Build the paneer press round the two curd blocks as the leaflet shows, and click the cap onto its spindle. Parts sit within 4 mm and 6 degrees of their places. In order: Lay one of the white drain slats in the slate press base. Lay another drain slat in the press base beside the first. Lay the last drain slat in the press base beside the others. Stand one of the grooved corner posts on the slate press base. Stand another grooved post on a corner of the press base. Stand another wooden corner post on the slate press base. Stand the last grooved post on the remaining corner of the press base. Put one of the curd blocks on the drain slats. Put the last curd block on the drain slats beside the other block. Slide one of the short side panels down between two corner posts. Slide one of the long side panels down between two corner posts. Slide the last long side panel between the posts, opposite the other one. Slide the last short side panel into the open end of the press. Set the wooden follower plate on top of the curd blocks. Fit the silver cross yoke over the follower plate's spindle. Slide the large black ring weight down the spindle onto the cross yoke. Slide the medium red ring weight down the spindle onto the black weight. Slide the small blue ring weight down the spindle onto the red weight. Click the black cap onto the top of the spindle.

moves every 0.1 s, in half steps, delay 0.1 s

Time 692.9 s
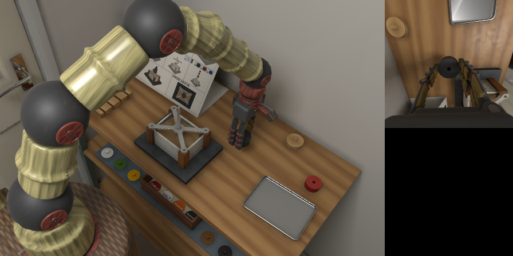C551 R544743439501600500435501424056e483605390

R432398508
R420406508
R411414509
R401424509
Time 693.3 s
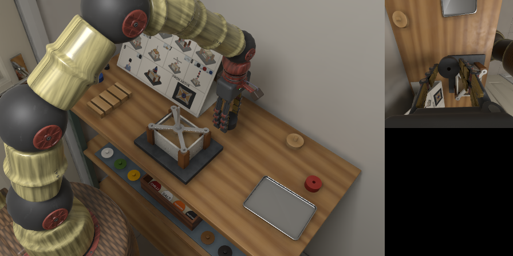C551 R530724441501600500435501424056e469593384

R397432509
R392444508
R392454508
R402470508
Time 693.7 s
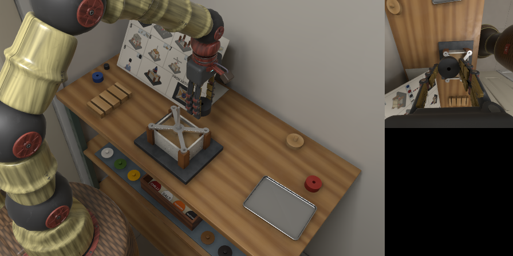C551 R509712443501600500435501424056e454584377

R421486506
R450504503
R477512501
R494508501
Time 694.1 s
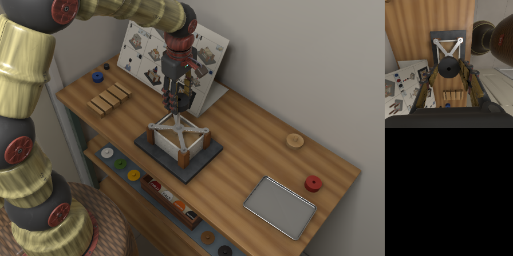C551 R495711445501600500435500424056e445581374

hold
R500494497500500500500
hold
hold
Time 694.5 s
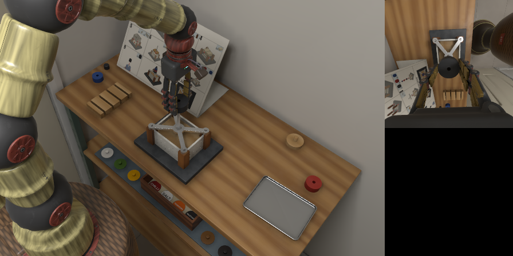C551 R495712445500600500435500424056e446581375

R500502497
R502512497
R502522497
R501528498
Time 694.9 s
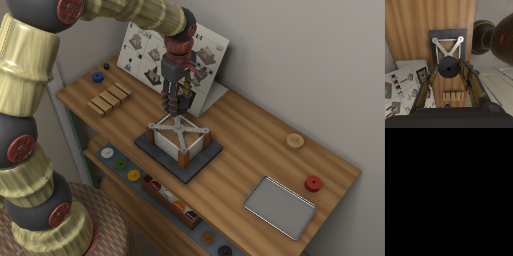C551 R495714445500600500435500424056e446582375

R500538497
R500548497
R500554497
R500554497
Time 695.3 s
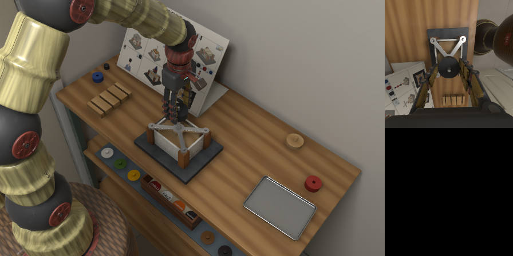C551 R495724445500600500435500424056e449585379

R498546499
R498534499
R500522497
R500510497
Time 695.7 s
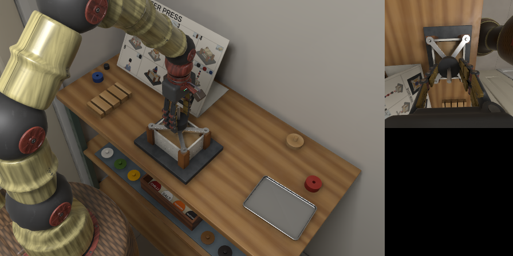C551 R495734446500600499435500424056e453589385

R500502497
hold
hold
R500494497
hold
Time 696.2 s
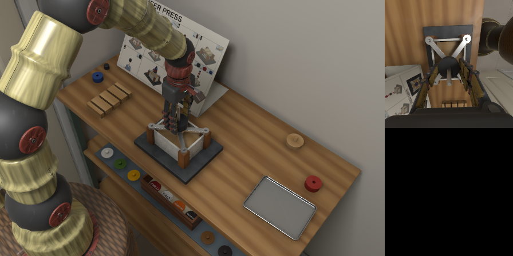C551 R495735446500600500435500424056e453590386

hold
hold
R501498498500500500512
hold
hold
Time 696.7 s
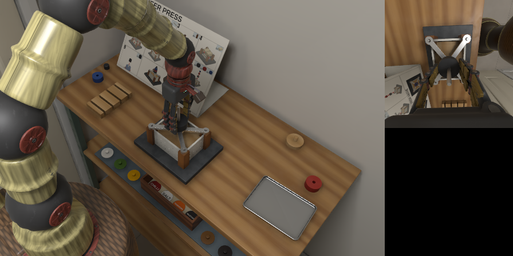C551 R495735446500600500435500424056e453590386

hold
hold
hold
hold
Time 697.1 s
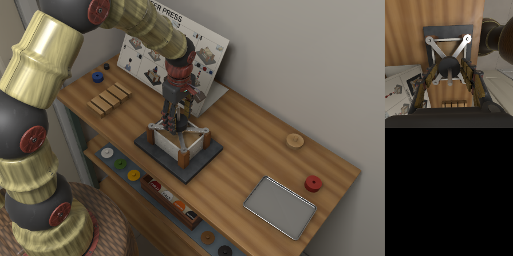C551 R495735446500600500435500424068e453590386

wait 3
R501496496
hold
hold
R501496496
hold
hold
R500482497
R500464497
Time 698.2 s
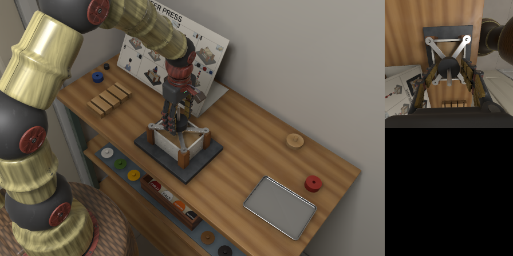C551 R495735445500600500435500424068e453590386

R509458494
R521466488
R549482481
R576492474
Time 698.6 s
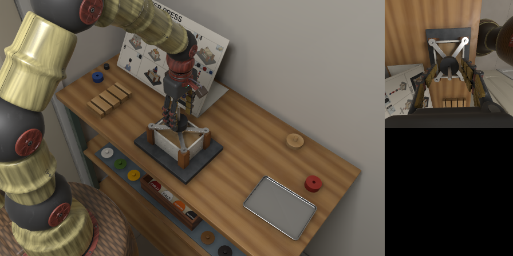C551 R497729445500600500435500424068e452587382

R596500467
R606502464
R607506462
R607510462
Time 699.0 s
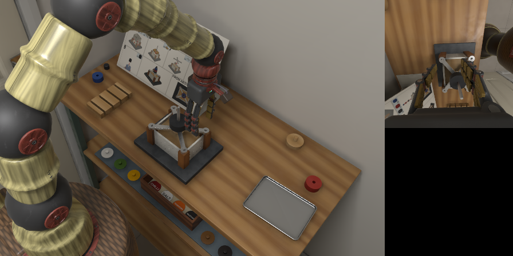C551 R515729439499600500435499424068e461589382

R607512462
R608512460
R608514460
R607516462
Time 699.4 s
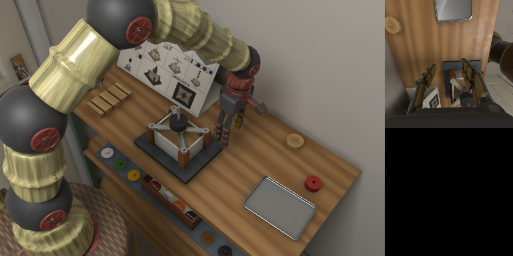C551 R537731432499600500435499424068e473594382

R608518465
R608518465
R606520464
R604522462
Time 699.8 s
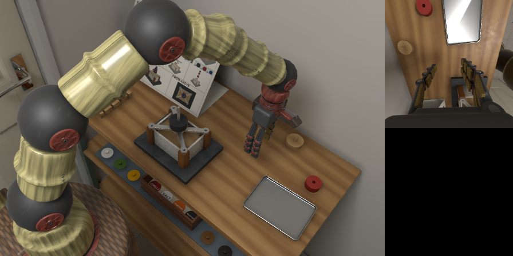C551 R559735424499600500435499424068e487602381

R605524465
R605526465
R602530466
R599536466
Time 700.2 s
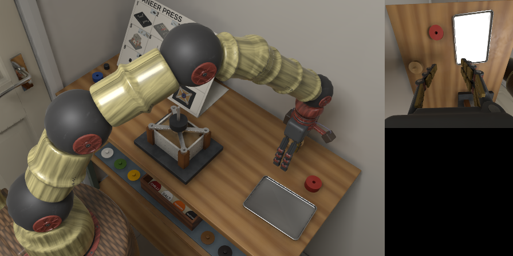C551 R581741417499600499435499424068e501613380

R587540472
R571542478
R545534486
R522526491
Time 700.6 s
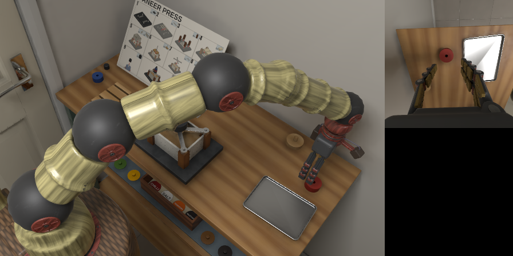C551 R600749411499600499435499424068e514628378

R504512498502500497500
hold
hold
hold
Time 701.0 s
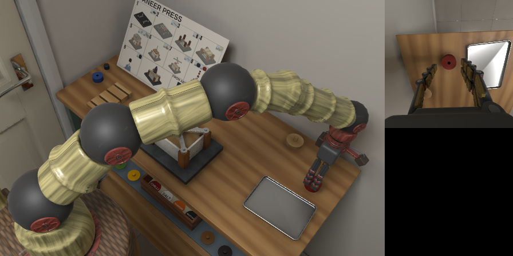C551 R603753409500600500435500424068e516631378

hold
hold
R496496502
R495496504
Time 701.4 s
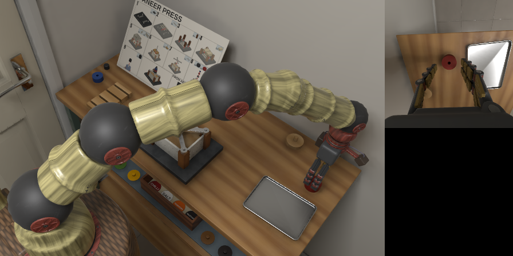C551 R603754409500600500435500424068e516631378

hold
hold
hold
R497514498
R497532498
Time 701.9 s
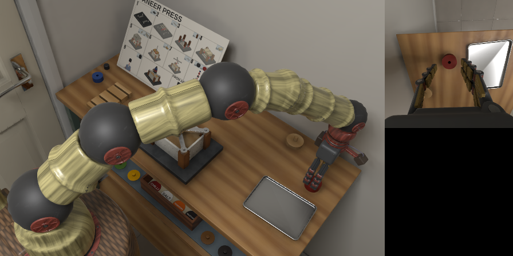C551 R603754410500600500435500424068e516631378

R497546498
R497540500498500499473
R496530499
R496516499
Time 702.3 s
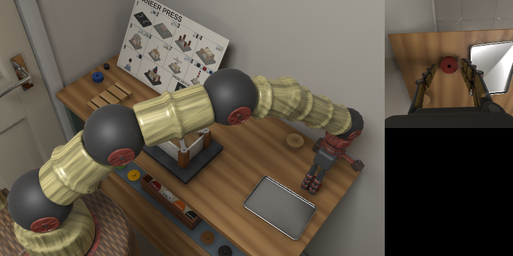C551 R603762410499600500435499424068e518636379

hold
hold
R497496500
hold
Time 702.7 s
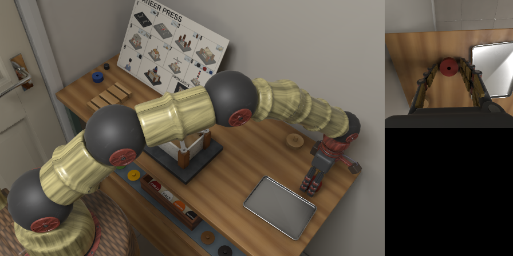C551 R603764409500600500435500424060e518638379

hold
hold
R493482502
R486468505500500500493
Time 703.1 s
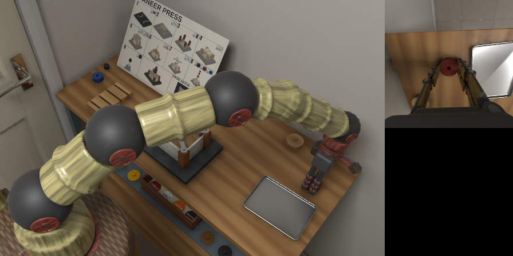C551 R603765410500600500435500424046e518638379

R466450512
R440440518500500500504
R418432524
R408430527
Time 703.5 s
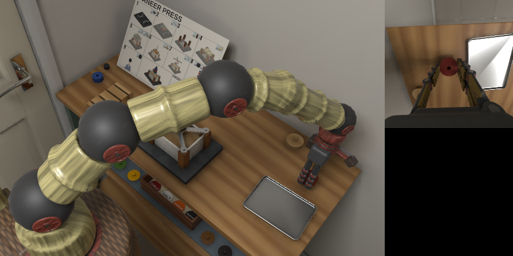C551 R596757412500600500435500424046e513629380

R402434529
R403436531
R402438532
R400438531
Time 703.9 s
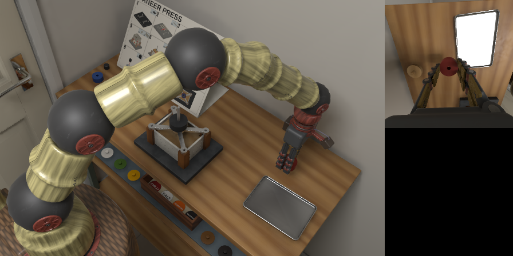C551 R577745418501600500435500424046e499613381

R398440532
R398438532
R398440532
R398442532
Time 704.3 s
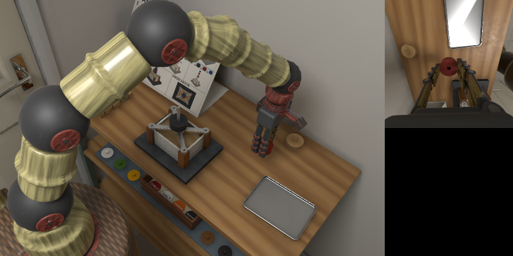C551 R557733424501600500435500424046e484600381

R398444532
R398444532
R398446531
R396446533
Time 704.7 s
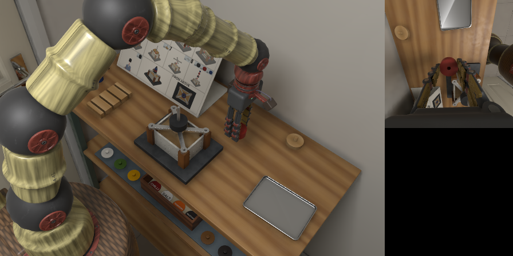C551 R537723431501600500435500424046e469590379

R396450533
R396452533
R395456532
R398462531
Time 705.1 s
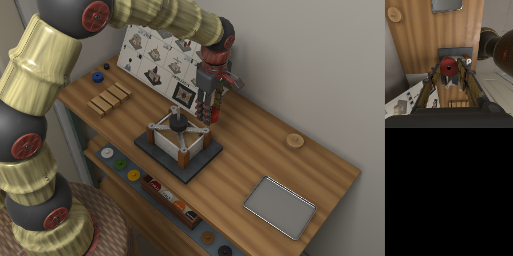C551 R513712439501600499435500424046e452582375

R410476528
R429492522
R459508512
R484516505
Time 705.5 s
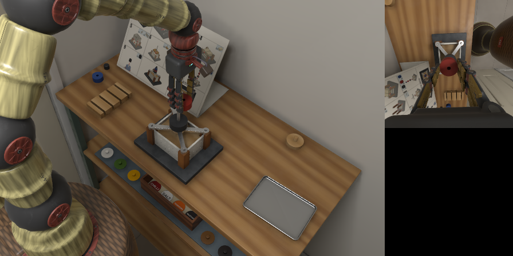C551 R497709444501600499435500424046e446581373

R497512500
hold
hold
hold
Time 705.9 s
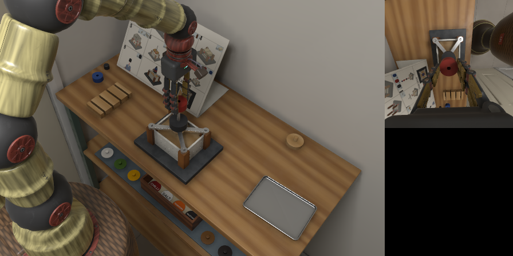C551 R495712445500600500435500424046e446581375

hold
R502496497
R504496495
hold
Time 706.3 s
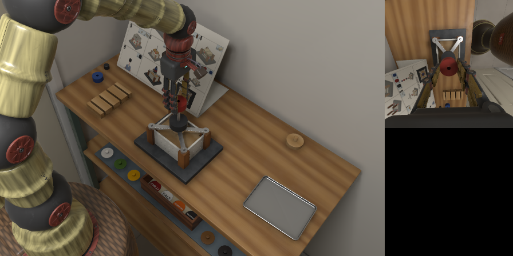C551 R495712445500600500435500424046e446581375

R502496494
hold
hold
R498502499
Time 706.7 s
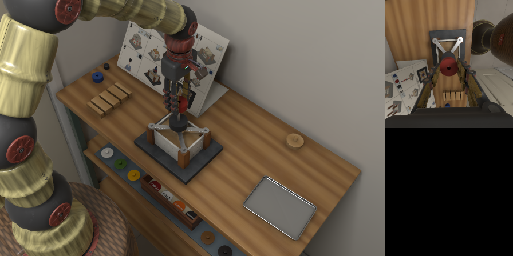C551 R495712445500600500435500424046e446581374

R498510499
R498520499
R500528497
R500548497
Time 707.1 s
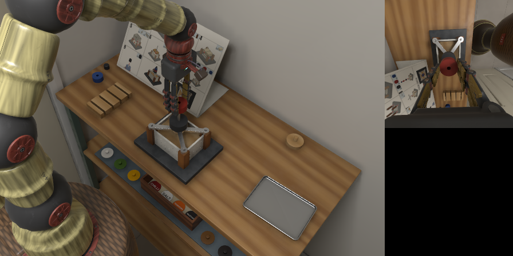C551 R495713445500600500435500424046e446582375

R500566497
R501552498
R499542494
R499526494
